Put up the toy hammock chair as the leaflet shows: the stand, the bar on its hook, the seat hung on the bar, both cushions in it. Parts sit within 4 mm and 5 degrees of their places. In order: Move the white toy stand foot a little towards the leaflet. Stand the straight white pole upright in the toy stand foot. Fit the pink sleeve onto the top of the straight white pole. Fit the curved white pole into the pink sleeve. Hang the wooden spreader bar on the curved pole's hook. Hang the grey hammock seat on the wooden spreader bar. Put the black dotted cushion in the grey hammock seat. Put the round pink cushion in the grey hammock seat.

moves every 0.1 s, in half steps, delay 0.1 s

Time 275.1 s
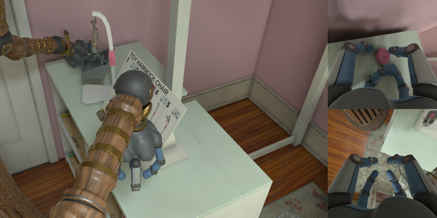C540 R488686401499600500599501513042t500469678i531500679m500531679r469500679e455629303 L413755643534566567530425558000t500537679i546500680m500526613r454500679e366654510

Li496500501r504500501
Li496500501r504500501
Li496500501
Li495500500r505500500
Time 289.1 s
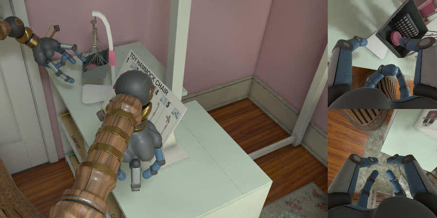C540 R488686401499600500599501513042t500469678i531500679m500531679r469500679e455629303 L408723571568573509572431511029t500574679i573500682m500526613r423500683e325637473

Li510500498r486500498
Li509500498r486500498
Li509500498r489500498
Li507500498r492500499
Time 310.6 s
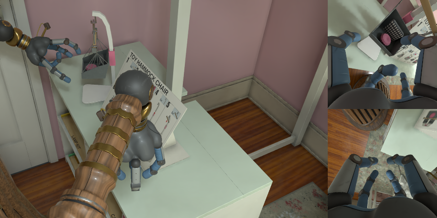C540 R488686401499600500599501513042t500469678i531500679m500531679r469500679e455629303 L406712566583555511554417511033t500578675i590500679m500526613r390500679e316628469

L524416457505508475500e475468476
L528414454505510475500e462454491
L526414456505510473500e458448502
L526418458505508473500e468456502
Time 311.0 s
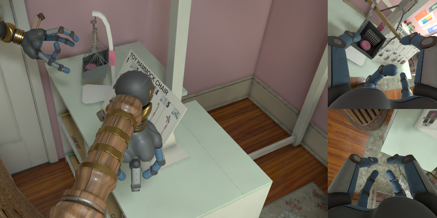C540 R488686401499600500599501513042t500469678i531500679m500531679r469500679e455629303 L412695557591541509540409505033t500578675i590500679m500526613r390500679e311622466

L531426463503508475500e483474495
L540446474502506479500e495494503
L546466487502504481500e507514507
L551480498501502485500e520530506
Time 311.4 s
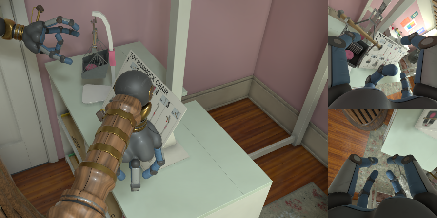C540 R488686401499600500599501513042t500469678i531500679m500531679r469500679e455629303 L421680551597524506524403501033t500578675i590500679m500526613r390500679e307616466

L548490505500500488500e533542500
L536494505500500492500e528534498
L521496504501500494500
L508498500
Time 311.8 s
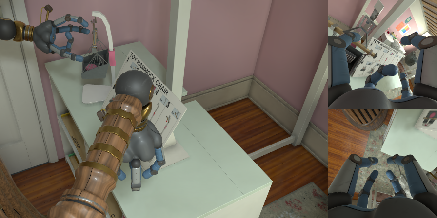C540 R488686401499600500599501513042t500469678i531500679m500531679r469500679e455629303 L429678552598518505518402501033t500578675i590500679m500526613r390500679e312623466

hold
hold
hold
hold
Le489490514
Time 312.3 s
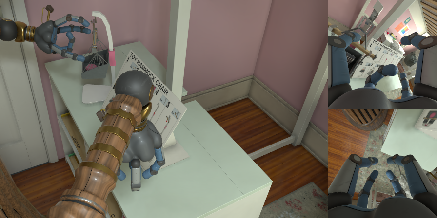C540 R488686401499600500599501513042t500469678i531500679m500531679r469500679e455629303 L430678552598517506517401501033t500578675i590500679m500526613r390500679e312623466

Le480478524
Le479476529
L500500500
L508502500501496494500
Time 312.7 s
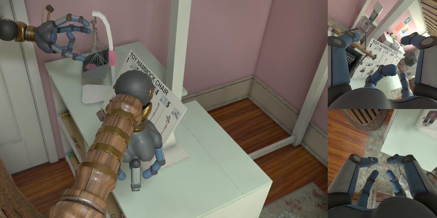C540 R488686401499600500599501513042t500469678i531500679m500531679r469500679e455629303 L430678552598517505517402501033t500578675i590500679m500526613r390500679e309619471

L518502500502494487500
L525502501501492484500
L527502501501492485500e531534482
L523500502500494492500e517518495
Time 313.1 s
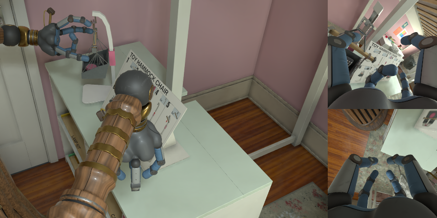C540 R488686401499600500599501513042t500469678i531500679m500531679r469500679e455629303 L433678552599509509509400501033t500578675i590500679m500526613r390500679e314625467

L515498501e507506503
L506496501
L500494500
L498492500
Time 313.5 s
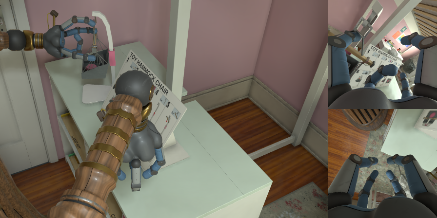C540 R488686401499600500599501513042t500469678i531500679m500531679r469500679e455629303 L437678553599506512506400501033t500578675i590500679m500526613r390500679e316628467

L498492500
L500494500
L502494500
Li499502501
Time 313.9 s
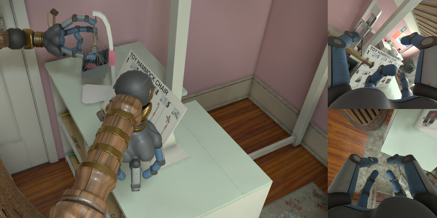C540 R488686401499600500599501513042t500469678i531500679m500531679r469500679e455629303 L438677553599506512506400501033t500578675i590499679m500526613r390500679e316627467

L500498500i499503501
L502498500i499504501
hold
Li500503499
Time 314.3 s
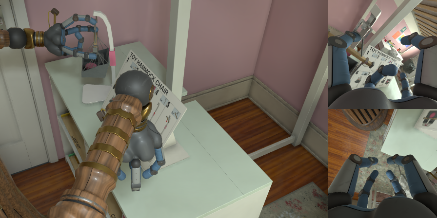C540 R488686401499600500599501513042t500469678i531500679m500531679r469500679e455629303 L438676553599506512506400501033t500578675i589501680m500526613r390500679e316627467

Li501501498
Li501499498
Li502498498
Li502497499
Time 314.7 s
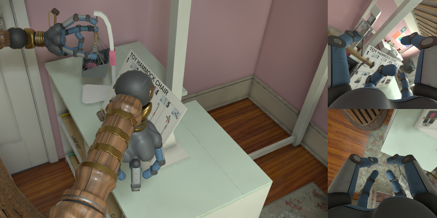C540 R488686401499600500599501513042t500469678i531500679m500531679r469500679e455629303 L439676553599506512506400501033t500578675i590500678m500526613r390500679e316627467

Li502498501
L498500500i499500502
Li496503503
L500502502500500498500i494506503
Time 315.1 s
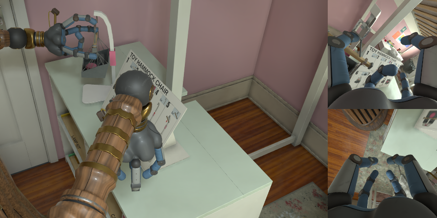C540 R488686401499600500599501513042t500469678i531500679m500531679r469500679e455629303 L439677553599506512506400501033t500578675i591498679m500526613r390500679e316627467

Li495508502
L500502502i497507501
L498502500502500500500i501504498
Li505499497
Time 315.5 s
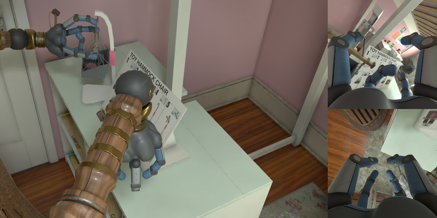C540 R488686401499600500599501513042t500469678i531500679m500531679r469500679e455629303 L439677554599505512505400501033t500578675i586504681m500526613r390500679e317628467

L498502498i505495497
L496502499i506492497
Li505492498
L496502501i501498500
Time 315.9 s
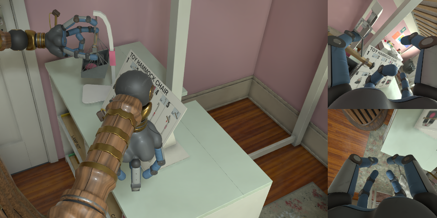C540 R488686401499600500599501513042t500469678i531500679m500531679r469500679e455629303 L439678553599505512505400501033t500578675i590499678m500526613r390500679e317629467

L496502499i498503502
L494502499
L494504499i498503501
L489504498
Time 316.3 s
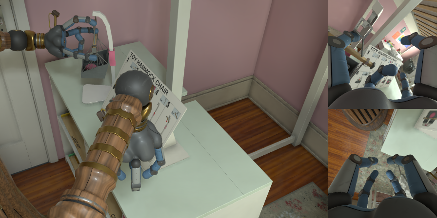C540 R488686401499600500599501513042t500469678i531500679m500531679r469500679e455629303 L438678553599505512505400500033t500578675i591499679m500526613r390500679e317629467

L485502497
L481500496
L479498496499502504500
L475494497498506511500e479480506
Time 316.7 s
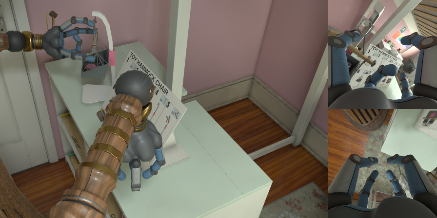C540 R488686401499600500599501513042t500469678i531500679m500531679r469500679e455629303 L435679553599505512505400501033t500578675i590500679m500526613r390500679e316627466

L473492499499510515500e481480506
L475494499499508515500e483480507
L482496500500506510500e485484507
L489498498499504506500e493492505
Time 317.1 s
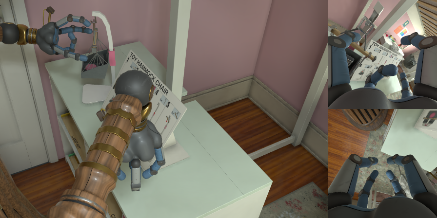C540 R488686401499600500599501513042t500469678i531500679m500531679r469500679e455629303 L430678552599516506516401501033t500578675i590500679m500526613r390500679e312623467

Le498498502
hold
hold
L498498500t500491500i495500500r500500499
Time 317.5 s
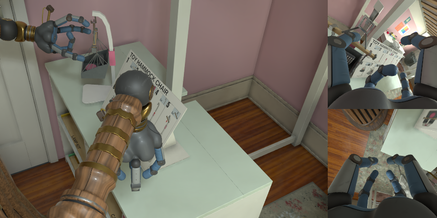C540 R488686401499600500599501513042t500469678i531500679m500531679r469500679e455629303 L430678552598518505518402501033t500578675i590500679m500526613r390500679e312623467

Lt500479500r502500500
Lt500485503r503500500
Lt500493505i498500500r504500501
Lt500493505r505500501
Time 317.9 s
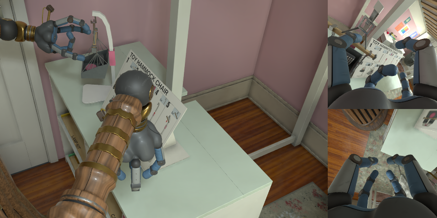C540 R488686401499600500599501513042t500469678i531500679m500531679r469500679e455629303 L430678552598518505517402501016t500561677i586500679m500526613r393500679e312623467

Lt500490503r505500500
Lt500487502r504500500
Lt500485500r504500500
Lt500484499r505500500
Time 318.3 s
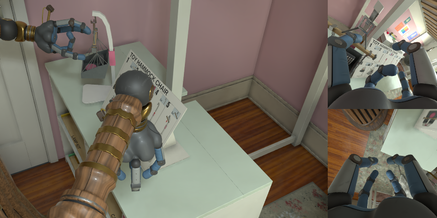C540 R488686401499600500599501513042t500469678i531500679m500531679r469500679e455629303 L430678552598517505517402501002t500547682i585500679m500526613r399500680e312623467

Lt500483498r505500500
Lt500483497r505500500
Lt500483496r505500500
L496500501t500483495r505500500
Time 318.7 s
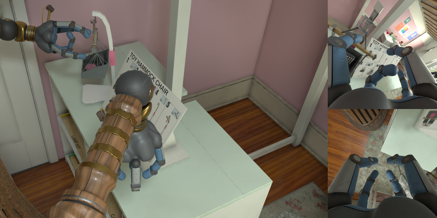C540 R488686401499600500599501513042t500469678i531500679m500531679r469500679e455629303 L430678552598517505517402501000t500525678i585500679m500526613r406500680e312623467

L489506508500500502500t500483494r505500500
L482514520500498508500t500484494r505500500e505504503
L469528537499496516500r505500500e504506507
L457544549498494523500r504500499
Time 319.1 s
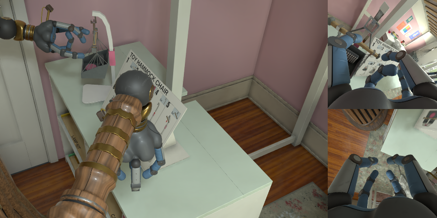C540 R488686401499600500599501513042t500469678i531500679m500531679r469500679e455628303 L427681555597522506522402502000t500507672i585500679m500526613r411500680e312623468

L458558555497494525500r503500499
L466566554497494527500e495496546
L475574548498494529500r501500500e506506540
L481572540498494529500e503502544
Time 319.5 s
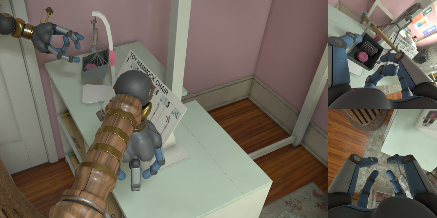C540 R488686401499600500599501513042t500469678i531500679m500531679r469500679e455629303 L418697568590542509542409505000t500504671i585500679m500526613r415500679e311623478

L489556529498496523500e498494541
L493536518501496514500e496492531
L493516507502498508500e495494515
L496504501e497496505
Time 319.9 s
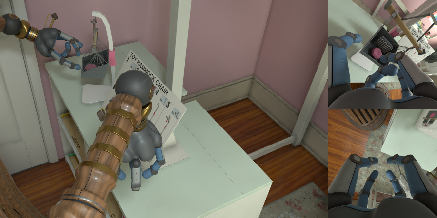C540 R488686401499600500599501513042t500469678i531500679m500531679r469500679e455629303 L416707573584552510552415507000t500504671i585500679m500526613r415500679e311623485

Le498498500
hold
L500500498
L508504500
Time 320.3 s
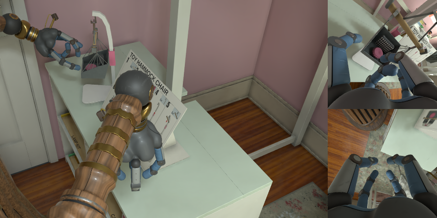C540 R488686401499600500599501513042t500469678i531500679m500531679r469500679e455629303 L416707573584553511553415506000t500504671i585500679m500526613r415500679e311622485

L518512500498500500500
L531520502
L537524503500498502500
L537524503
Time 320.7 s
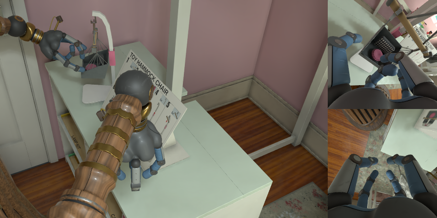C540 R488686401499600500599501513042t500469678i531500679m500531679r469500679e455629303 L423711574584553510553415507000t500504671i585500679m500526613r415500679e314626488

L529518502
L525514501500500500500
L521514502
L515512501
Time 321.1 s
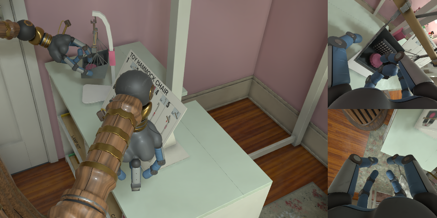C540 R488686401499600500599501513042t500469678i531500679m500531679r469500679e455629303 L429715574584554510553416507000t500504671i585500679m500526613r415500679e318629491

L510506500
L506502499
hold
hold
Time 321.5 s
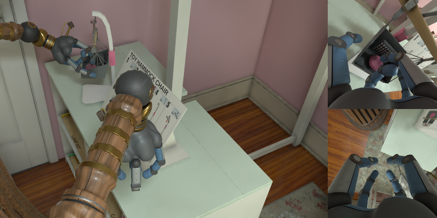C540 R488686401499600500599501513042t500469678i531500679m500531679r469500679e455629303 L431716575584554511553416507000t500504671i585500679m500526613r415500679e319630492

hold
Li486500500r514500500
hold
Li486500500r514500500
Li488500500r512500500
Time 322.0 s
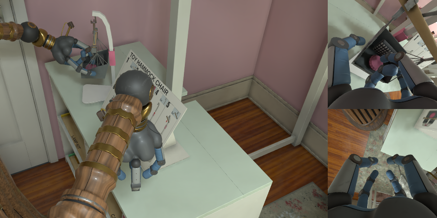C540 R488686401499600500599501513042t500469678i531500679m500531679r469500679e455629303 L431716575584554511553416507000t500504671i572500679m500526613r428500679e319630492

Li490500500r509500500
Li492500500r508500500
Li489500500r512500500
Lt500501501i488500499r513499499
Li487500499r514499499
Lt500501502
Lt500501502
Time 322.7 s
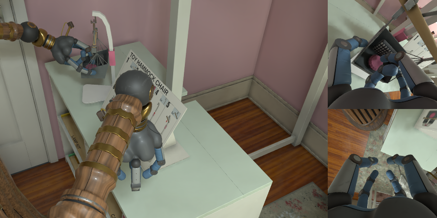C540 R488686401499600500599501513042t500469678i531500679m500531679r469500679e455629303 L431716575584554511553416507000t500507674i568500679m500526613r433500680e319630492

Lt500502502
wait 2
L498496500
L498494498500500502500
L498494498
L498494498499500504500
L496494499499500506500
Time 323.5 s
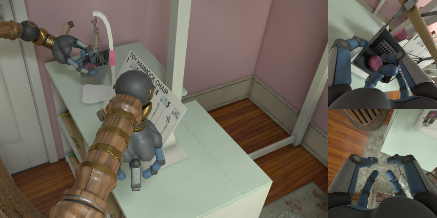C540 R488686401499600500599501513042t500469678i531500679m500531679r469500679e455629303 L431715575583555511554416507000t500507674i568500679m500526613r433499680e318629492

L496494499499500506500
L496494499499500506500
L496496499500500508500
L496496499500500508500e494490509
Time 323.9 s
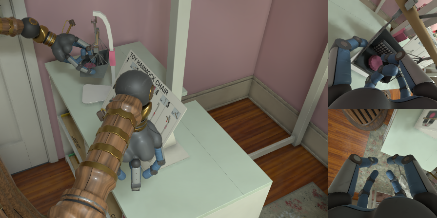C540 R488686401499600500599501513042t500469678i531500679m500531679r469500679e455629303 L430715575580560510559420508000t500507674i568500679m500526613r433499680e314624497

L498494498499500506500e500498500
L498496498499500506500e500500500
L496496499499500506500e497496505
L498496498499500504500
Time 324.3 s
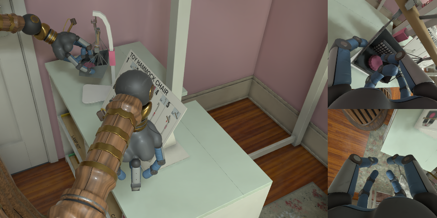C540 R488686401499600500599501513042t500469678i531500679m500531679r469500679e455629303 L430714575577564510563423508000t500507674i568500679m500526613r433499680e314624497

L498496498
hold
hold
hold
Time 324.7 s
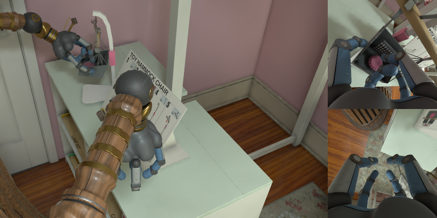C540 R488686401499600500599501513042t500469678i531500679m500531679r469500679e455629303 L430714575575565509565424509000t500507674i568500679m500526613r433499680e314623498

hold
L498500498
hold
L498502498502500498500
L498502498501500496500
hold
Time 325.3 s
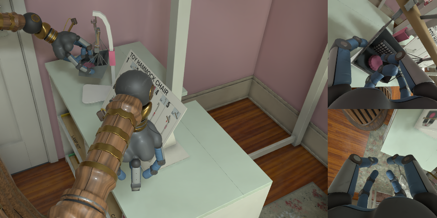C540 R488686401499600500599501513042t500469678i531500679m500531679r469500679e455629303 L430715575576564510564423508000t500507674i568500679m500526613r433499680e314624497

L500500498502500498500
L500502498501500496500
hold
L498502498501500496500
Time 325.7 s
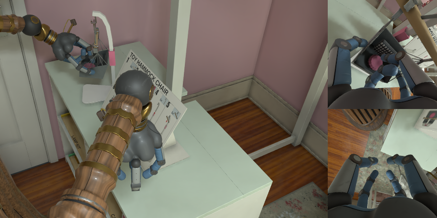C540 R488686401499600500599501513042t500469678i531500679m500531679r469500679e455629303 L430715575578562510562422508000t500507674i568500679m500526613r433499680e315626496

L498502498501500494500
L500502498500500492500
L500500500501500494500
L500500500501500494500
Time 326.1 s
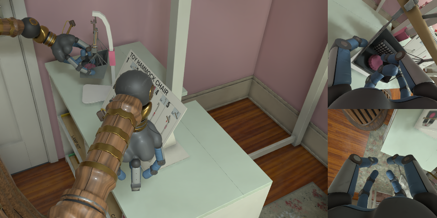C540 R488686401499600500599501513042t500469678i531500679m500531679r469500679e455629303 L430716575580559510559419508000t500507674i568500679m500526613r433500680e317628493

L500500498501500494500
L500500498
hold
L498500498
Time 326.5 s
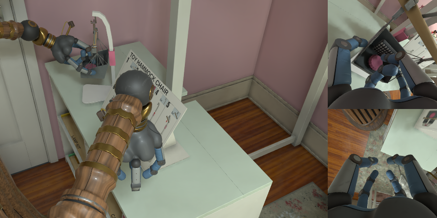C540 R488686401499600500599501513042t500469678i531500679m500531679r469500679e455629303 L431716575582556511555417507000t500507674i568500679m500526613r433499680e319630491

hold
hold
Lt500505505i514500500r486500500
hold
